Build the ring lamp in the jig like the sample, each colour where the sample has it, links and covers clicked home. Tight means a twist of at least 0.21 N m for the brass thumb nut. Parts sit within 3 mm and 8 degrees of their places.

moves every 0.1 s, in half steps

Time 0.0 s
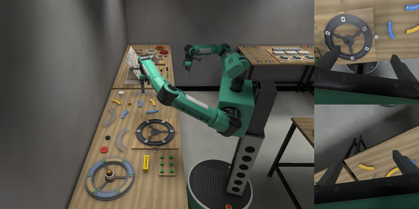C535 R568707653500600500470500405110e652669692 L481695574500600500529500596110e517653489

R502498496 L502498496
B503499504
B511495516
B522490532
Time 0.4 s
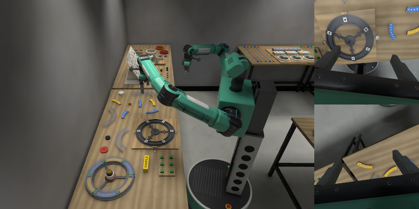C535 R563706652499600500473500404110e647669693 L478694571500600500527500596110e516653488

B532486547
B541483558
B548481567
B552480573
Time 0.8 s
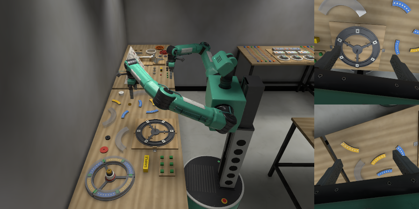C535 R527707650500600500490500401110e608669703 L458695554500600500510500600110e511654480

B552480575
B550481572
B545482565
B538485555
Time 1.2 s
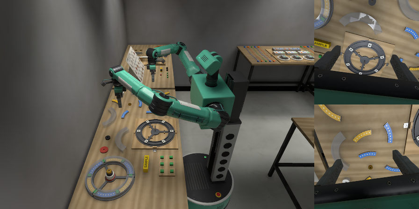C535 R489707637500600500510500400110e556669706 L440695530500600500490500599110e507653467

B528488543
B518492527
hold
R506496501
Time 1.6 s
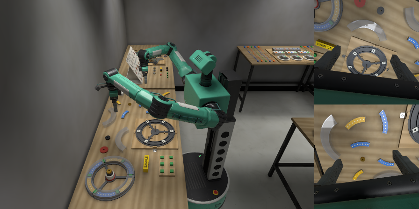C535 R477707632500600500516500401110e534669704 L435695521500600500483500599110e507653461

hold
hold
hold
hold
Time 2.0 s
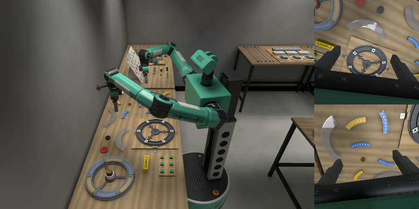C535 R478707632500600500516500401110e535669704 L435695521500600500483500599110e506653462

hold
hold
hold
hold
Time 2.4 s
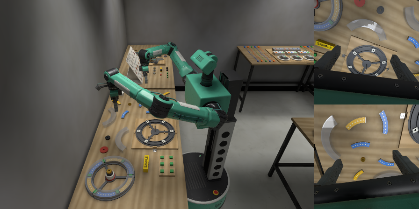C535 R478707632500600500516500401110e535669704 L436695522500600500483500599110e506653462

R498500499500500500460 L503498493
R479514502500502500460e484510497 L511500470500498500500
R457532507500506500460e474518495 L519498443500494500500
R436550511500514500460e468510488 L526498413500486500500
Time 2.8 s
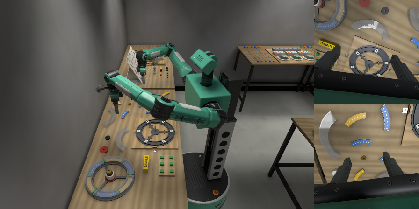C535 R472712633500600500513500401058e532671703 L438695514500600500480500598110e508653457

R422558513502522501470e464504484 L530498395500476500500
R416562515502530501500e456510480 L533498388500466500500
R416564517500534500500 L533498388500458500500
R413566518499538502500 L534498390500454500500
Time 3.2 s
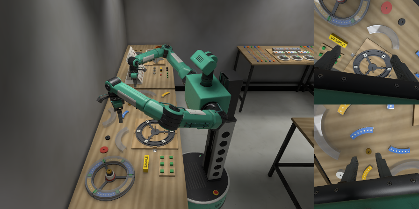C535 R454725637501600500492500400039e524673700 L443695491500600500456500590110e518654440

R411564517501538503500 L534498390500454500500e552502433
R414562516501538503500e444518468 L534498390500456500500e554504439
R414562516501538503500 L532496389500456500500e551506444
R414564516499538502500 L532498389500456500500e550512448
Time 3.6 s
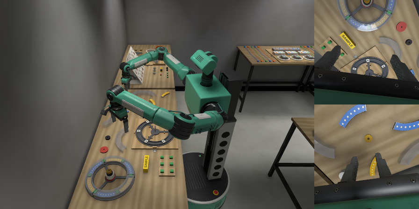C535 R435739641501600500465500406039e514676694 L450695468500600500429500571110e529654426

R414562516501538503500 L532498389500454500500e550510452
R414564516502536501500 L534498390500454500500e550512457
R414562516501534503500 L534498390500456500500e546514461
R416562515499528502500 L532498389500458500500e544514465
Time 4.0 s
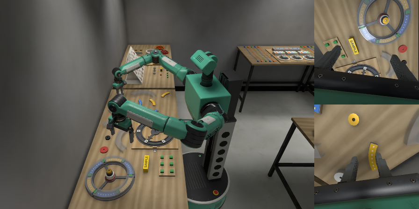C535 R417752645501600500443500418039e502678685 L456695445500600500411499545110e541657416

R423560516499520502500 L531498391500458500500
R442550511 L533496392498464499500
R466538507501504503500 L531498398498474499500
R486518502 L526498417500486500500
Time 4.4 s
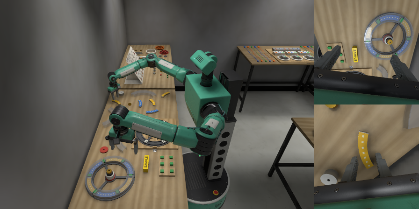C535 R407763647501600500438500422039e493684677 L461695424500600500403500523110e550660409

R497504501 L520498441500494500500
L512498473
L504498491
hold
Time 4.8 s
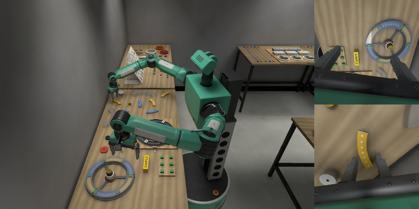C535 R407763647500600500438500422039e493685676 L463695418500600500402500522110e553662407

L501498503
hold
hold
R504496500 L504496502
R504496500 L505496502
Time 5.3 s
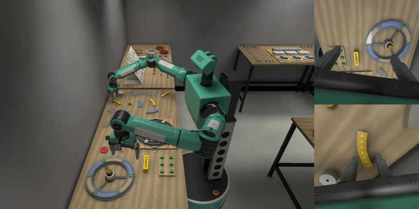C535 R407763647500600500438500422039e493684677 L463695418500600500402500522110e553662407

hold
hold
hold
R506516507
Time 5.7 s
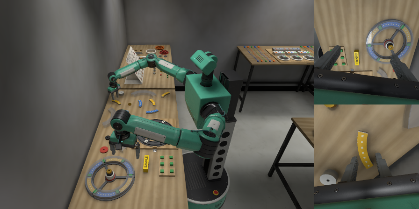C535 R407762647500600500438500422039e493684677 L463694418500600500402500522110e553662407

R509532513
R509540513
R507534508
R505528502
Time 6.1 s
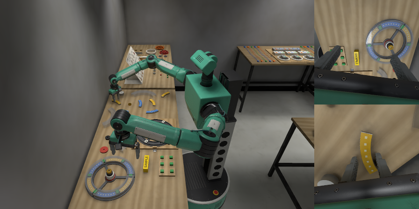C535 R408770649500600500438500422039e493688678 L463694418500600500402500522110e553662407

R504520502
R502508501
hold
hold
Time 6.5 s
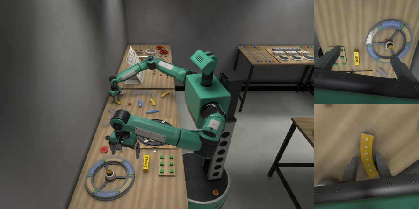C535 R408773649500600500438500422039e493689678 L463694418500600500402500522110e553662407

R503498499500498500461
hold
hold
hold
R502494501
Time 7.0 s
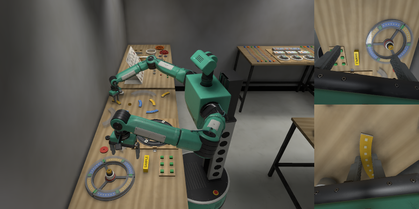C535 R408773649500600500438500421023e493689678 L463694418500600500402500522110e553662407

R502470501
R506440496
R527422479499498502500e513460510
R551426459500494500500
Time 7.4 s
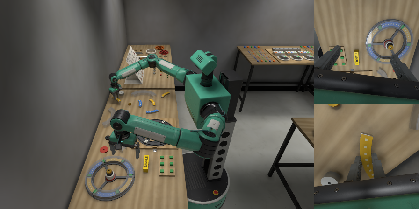C535 R410763647500600500439500421023e495684680 L463694418500600500402500522110e553662407

R574450443500488500500
R585478433500482500500
R591496429500480500500
R592498427499480497500
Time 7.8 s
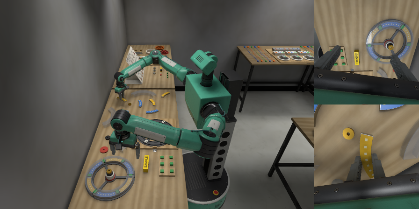C535 R426757634499600501448500415023e502679685 L463694418500600500402500522110e553662407

R592498427499478497500e508490506
R592498427498478499500e505490502
R592498427498478499500e501490498
R591500429498478499500e496494494
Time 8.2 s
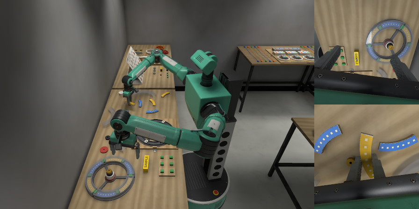C535 R444757619499600500462500408023e504678687 L463694418500600500402500522110e553662407

R592498427500478500500e491488487
R592498427500480500500
R589498428501480498500
R591498429499478497500
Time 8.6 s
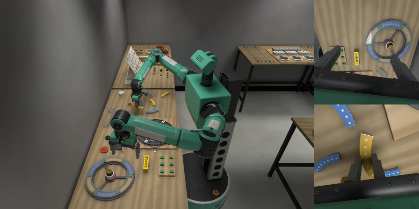C535 R462757603499600501476500403023e502675684 L463694418500600500402500522110e553662407

R592498427498478499500e472482461
R592498427498478499500
R591498429500480500500
R591500429498482499500
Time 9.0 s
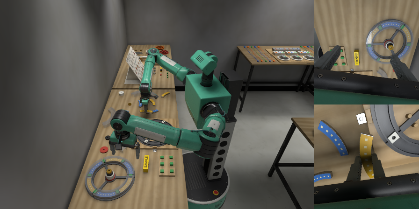C535 R481757588499600500491500400023e495671675 L463694418500600500402500522110e553662407

R588504432498488499500e457486426
R581510438499492497500e457486421
R557520456e464500438
R530528476500498500500
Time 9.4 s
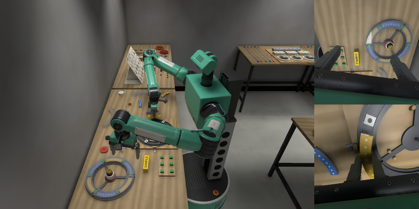C535 R496759575500600500498500400023e486669661 L463694418500600500402500522110e553662407

R512522492
hold
R503500503
hold
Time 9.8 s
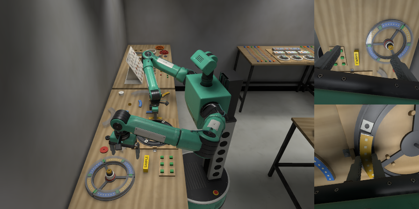C535 R498762574500600500498500400023e485671658 L463694418500600500402500522110e553662407

hold
hold
R498500504
hold
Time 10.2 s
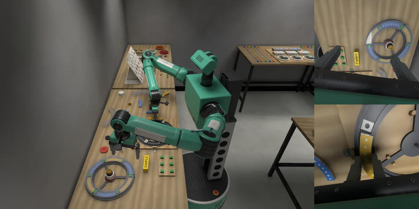C535 R497763574500600500498500400023e485671658 L463694418500600500402500522110e553662407

hold
hold
R502512505
R503522508
R503526508498502499500
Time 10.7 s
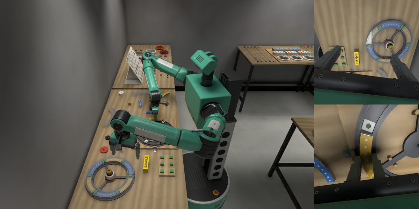C535 R498765575500600500498500400023e484673659 L463694418500600500402500522110e553662407

R502520505
R501516503
R502512501
R502508501
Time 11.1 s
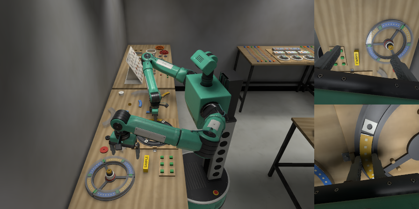C535 R498769575500600500497500400023e483675659 L463694418500600500402500522110e553662407

R502502501
hold
hold
R501498503
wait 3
R502500501500500500516
